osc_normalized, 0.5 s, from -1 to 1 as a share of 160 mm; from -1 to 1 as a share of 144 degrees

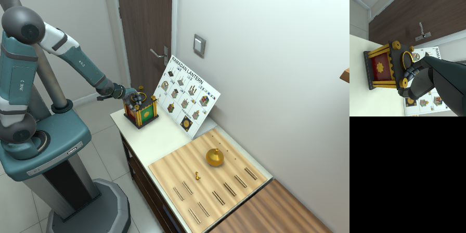R 62 474 165, 36 20 -91, -49 87 0, 33, tips 15 22 124, 24 70 125, 6 71 125. Base. Camera 763 68 943, -49 48 -73, 68 74 3

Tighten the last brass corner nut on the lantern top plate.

[0.002, -0.006, 0.000, 0.000, 0.000, 0.000, 0.48, 0.005, 0.028, 0.000, -0.008, -0.023, -0.003, 0.000, -0.035, 0.000, 0.000, 0.000, 0.000]
